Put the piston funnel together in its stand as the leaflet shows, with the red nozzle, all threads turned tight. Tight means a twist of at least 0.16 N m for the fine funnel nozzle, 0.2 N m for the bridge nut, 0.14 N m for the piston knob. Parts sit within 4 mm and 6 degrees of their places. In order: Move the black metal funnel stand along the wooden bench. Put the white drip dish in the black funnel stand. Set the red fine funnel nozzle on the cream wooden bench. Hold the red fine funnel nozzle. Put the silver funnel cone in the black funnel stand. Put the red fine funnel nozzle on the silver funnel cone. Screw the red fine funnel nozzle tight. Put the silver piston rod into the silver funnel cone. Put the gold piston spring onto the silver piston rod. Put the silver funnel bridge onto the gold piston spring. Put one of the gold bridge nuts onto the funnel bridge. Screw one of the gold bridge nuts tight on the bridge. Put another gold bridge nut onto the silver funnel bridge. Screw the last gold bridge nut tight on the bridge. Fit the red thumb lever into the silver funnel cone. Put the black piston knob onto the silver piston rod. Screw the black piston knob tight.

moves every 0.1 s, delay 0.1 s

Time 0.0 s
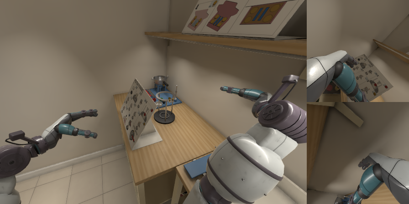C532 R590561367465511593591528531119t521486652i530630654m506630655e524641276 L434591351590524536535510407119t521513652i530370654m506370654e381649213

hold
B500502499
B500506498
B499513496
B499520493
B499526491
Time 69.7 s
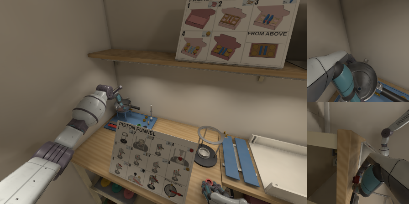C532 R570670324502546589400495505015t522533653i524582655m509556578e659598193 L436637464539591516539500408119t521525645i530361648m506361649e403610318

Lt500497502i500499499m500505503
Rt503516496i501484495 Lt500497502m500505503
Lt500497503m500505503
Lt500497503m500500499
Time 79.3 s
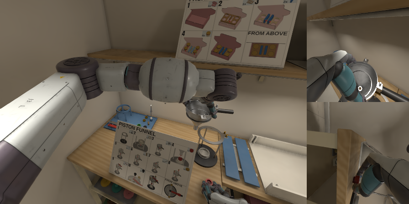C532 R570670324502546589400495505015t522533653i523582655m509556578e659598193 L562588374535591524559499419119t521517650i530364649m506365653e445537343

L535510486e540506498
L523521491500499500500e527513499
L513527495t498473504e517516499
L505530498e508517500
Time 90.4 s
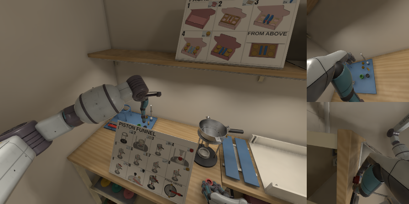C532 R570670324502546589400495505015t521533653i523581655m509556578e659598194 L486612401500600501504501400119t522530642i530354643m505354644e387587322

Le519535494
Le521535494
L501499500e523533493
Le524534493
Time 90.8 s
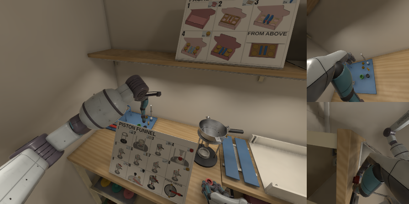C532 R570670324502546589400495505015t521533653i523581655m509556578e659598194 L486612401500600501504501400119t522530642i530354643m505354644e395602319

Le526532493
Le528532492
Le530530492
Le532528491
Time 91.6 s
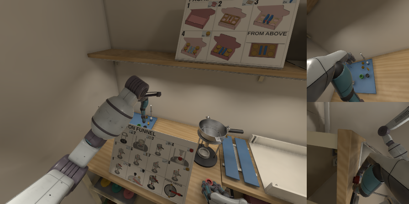C532 R570670324502546589400495505015t521533653i523581655m509556578e659598194 L486613401500600501504501400119t522530642i530354643m505354644e415625313

hold
hold
L494501503500501501500
L485502505500502501500
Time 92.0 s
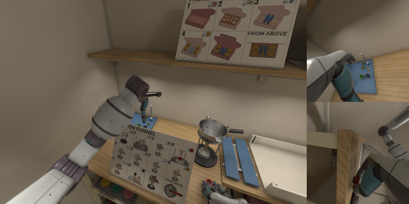C532 R570670324502546589400495505015t521533653i523581655m509556578e659598194 L486612401499600501504501400119t522530642i530354643m505354644e415624313

L471503509500503501500
L460505513500504501500
L453505515500505501500
L451506515500505501500
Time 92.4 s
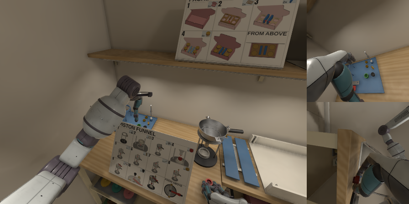C532 R570670324502546589400495505015t521533653i523581655m509556578e659598194 L474614405497600501499501400119t522530642i530354643m505354644e408623311

L451506515500505501500
L452506515500504502500
L452505516500504502500
L454505515500505501500
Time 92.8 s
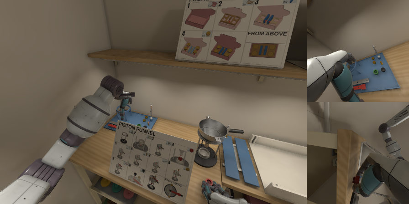C532 R570670324502546589400495505015t521533653i523581655m509556578e659598194 L454616412495600501492500400119t522530642i530354643m505354644e396621307

L460504513500504501500
L469504509500503501500
L481502506
L489502503
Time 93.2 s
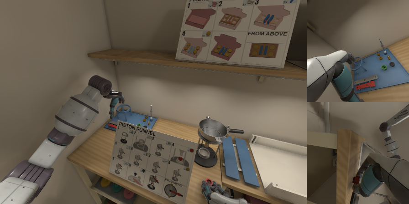C532 R570670324502546589400495505015t521533653i523581655m509556578e659598194 L439618417493600501486500401119t522530642i530354643m505354644e388618304

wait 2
L500500500
hold
R500499500
R500496500
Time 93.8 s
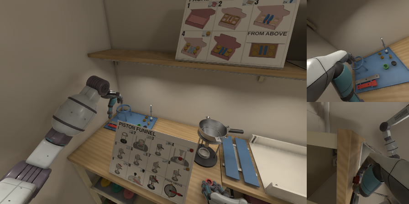C532 R570670324502546589400495505015t521533653i523581655m509556578e659598194 L437618417493600501486500401119t522530642i530354643m505354644e386618303

R501491501
R504484506500501500500
R507477512499502500500
R512475521499503500500 L500500501
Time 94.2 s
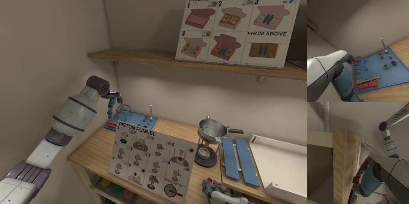C532 R571667325503546589400495506015t521533653i523581655m509556578e661595195 L437618417493600501486500401119t522530642i530354643m505354644e386618303

R516478528498503501500e511476525
R517481530498503501500e507482523
R515483530498503500500e506484523
R511486530499503500500e503491523
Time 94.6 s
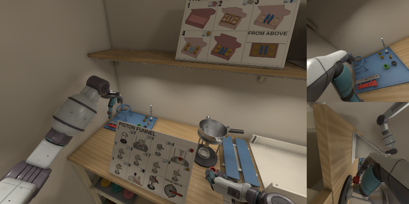C532 R577658334506548587401494510015t521533653i523581655m509556578e666584205 L437618417493600501486500401119t522530642i530354643m505354644e386618303

R506493531e501499524
R502497532e499504525
R500497532e498505525
R499499525
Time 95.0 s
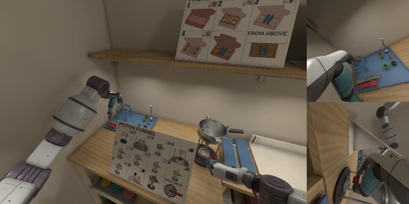C532 R580654347508549587401494513015t521533653i523581655m509556578e666583215 L437618417493600501486500401119t522530642i530354643m505354644e386618303

R499501516
R500499508
R500499503
hold
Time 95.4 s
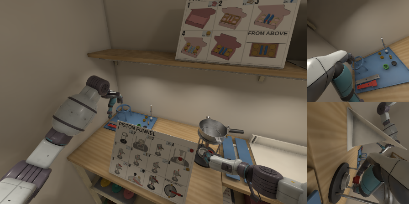C532 R580654355508549587401494513015t521533653i523581655m509556578e666584222 L437618417493600501486500401119t522530642i530354643m505354644e386618303

hold
R500501502 L500500500
R499501505
R499500509
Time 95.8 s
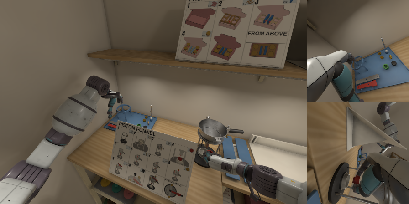C532 R580654355508549587401494513015t521533653i523581655m509556578e666584222 L437618417493600501486500401119t522530642i530354643m505354644e386618303

R499500512500499500500
R499500514
R499501515500498500500
R499501515
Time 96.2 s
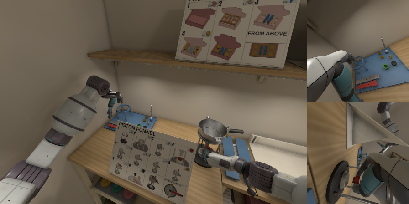C532 R579654360507549587401494512015t521533653i523581655m509556578e665584227 L437618417493600501486500401119t522530642i530354643m505354644e386618303

R499500514
R499500510500499500500
R499500507t503515496
hold
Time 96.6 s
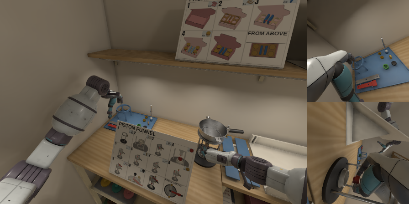C532 R578655365506549587401494510015t521533653i523581655m509556578e664584232 L437618417493600501486500401119t522530642i530354643m505354644e386618303

hold
hold
R500499500500500499500
R499498501501501498500
